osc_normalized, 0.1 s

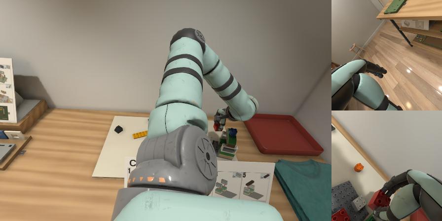R -178 -647 953, 1 0 -100, 12 -99 0, 27, tips 12 19 104, 20 58 105, 6 59 105. L 306 152 921, -5 0 -100, -100 0 5, 81, tips 13 10 103, 18 -89 104, 3 -89 105. Base. Head -84 38. Camera 33 -88 1447, 4 -78 -62, -99 -11 6

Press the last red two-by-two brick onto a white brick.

[0.015, -0.039, -0.110, 0.000, 0.000, -0.114, 0.70, 0.000, 0.000, 0.000, 0.000, 0.000, 0.000, 0.000, 0.000, 0.000, 0.000, 0.000, 0.000, 0.000, 0.000, 0.000, -1.00, 0.000, 0.000, 0.000, 0.000, 0.000, 0.000, 0.000, 0.000, 0.000, 0.000, 0.000, 0.000, 0.000, 0.000]
